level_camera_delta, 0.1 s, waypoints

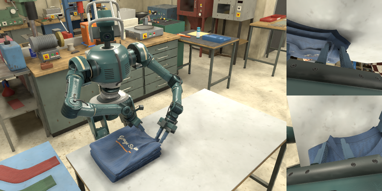R -53 850 1145, 41 86 29, 60 -2 -80, 36. L 58 862 1041, -52 75 -41, 61 -1 -79, 30. Base. Camera 1724, -2 48 88, 100 4 0

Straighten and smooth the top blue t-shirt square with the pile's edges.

R493472493501500499504 L505490503499500499503 B500500500
